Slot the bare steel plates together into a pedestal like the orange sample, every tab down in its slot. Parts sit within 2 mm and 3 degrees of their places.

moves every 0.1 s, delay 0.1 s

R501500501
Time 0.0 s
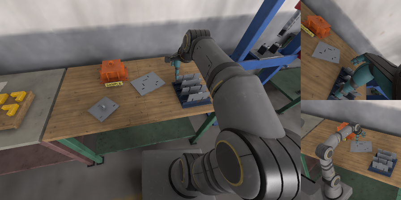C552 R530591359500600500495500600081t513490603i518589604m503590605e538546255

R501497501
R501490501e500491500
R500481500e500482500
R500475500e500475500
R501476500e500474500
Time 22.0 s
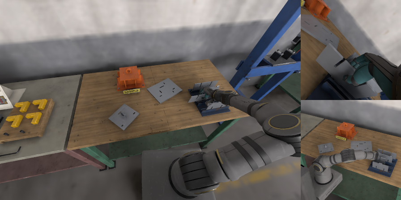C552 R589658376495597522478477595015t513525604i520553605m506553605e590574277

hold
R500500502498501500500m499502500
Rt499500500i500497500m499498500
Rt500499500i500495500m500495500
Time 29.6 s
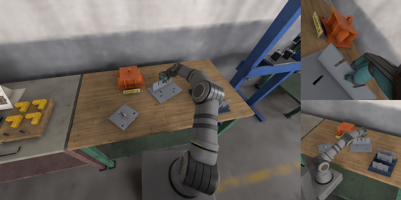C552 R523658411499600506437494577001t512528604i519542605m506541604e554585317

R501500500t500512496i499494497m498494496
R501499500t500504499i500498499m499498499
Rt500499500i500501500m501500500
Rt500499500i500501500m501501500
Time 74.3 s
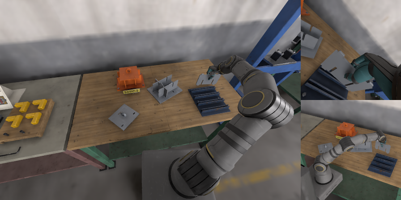C552 R590631393501600503503497600001t513531604i520544605m505545605e571564292

R454498514501523500500
R455497513501523500500
R455497513501524500500t502516494i498492497e455495514
R455496513501524499500
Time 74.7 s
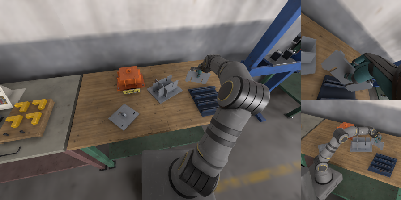C552 R574631398502600504531496595001t513531604i520544605m505545605e553560297

R456497514501524499500
R455497514502524499500
R455498514502524499500
R454498514501524499500
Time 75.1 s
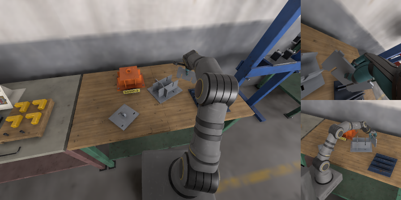C552 R556631403504600505561493579001t513531604i519545605m505545605e540563303

R455499515501523499500
R456503514501522499500
R460508512501520499500
R472514507501514500500
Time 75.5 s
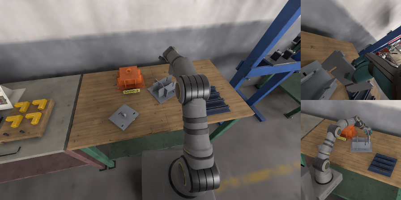C552 R542631408506600505578492562001t513531604i519545605m505545605e529574311

R486516504
R497512501500502500500
hold
hold
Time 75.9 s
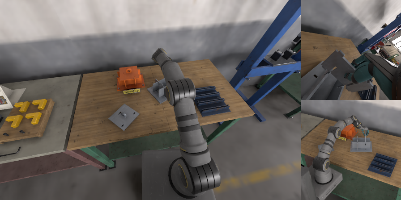C552 R536637409507600505584492554001t513531604i519545605m505545605e526579314

hold
hold
hold
R501497499
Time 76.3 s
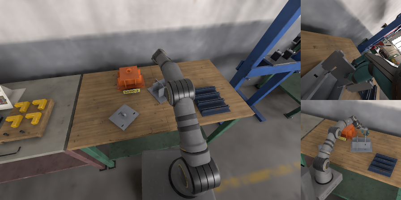C552 R537637409507600505584492554001t513531604i519545605m505545605e526579314

R502497499
hold
hold
hold
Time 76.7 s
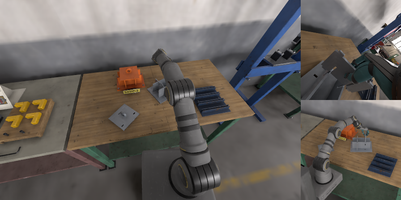C552 R537637409507600505584492554001t513531604i519545605m505545605e526579314

R501500499499499499500
R502502499
R502505499499499499500
R501507500
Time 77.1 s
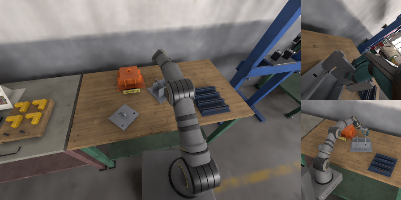C552 R537638409508600504583491555001t513531604i519545605m505545605e526579314

R501513500
R500517499
R501519499
R501517499
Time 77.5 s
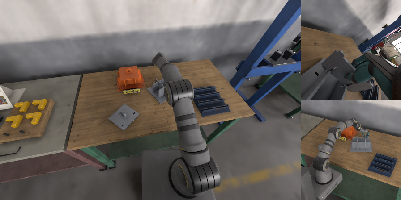C552 R537645409508600503583491555001t513531604i519545605m505545605e526581315

R501511500
R501504499
hold
hold
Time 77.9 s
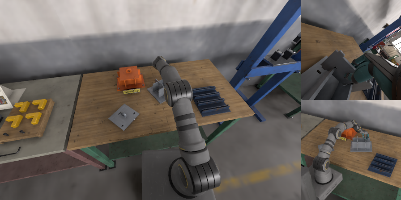C552 R537648409508600503583491555001t513531604i519545605m505546605e526582316

hold
R500499499500501499500
R499500499499501499500
R499503499499501499500
R500505500
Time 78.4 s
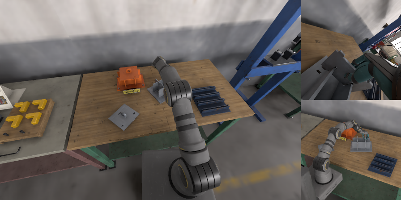C552 R537648409509600503583491554001t513531604i519545605m505545605e525583316

R501509500
R501512500
R501515499
R500515499
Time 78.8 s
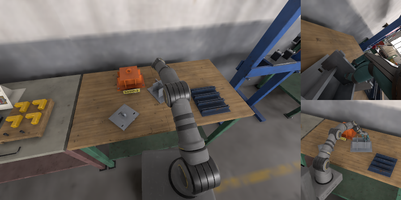C552 R537653409509600502583491554001t513531604i519545605m505545605e525585317

R500512499
R500509499
R501507499
R501506500
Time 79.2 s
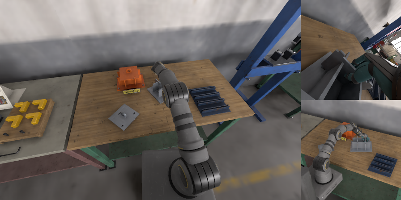C552 R537657409509600502583491554001t513532604i519545605m505546605e524587318

hold
R501500499
hold
hold
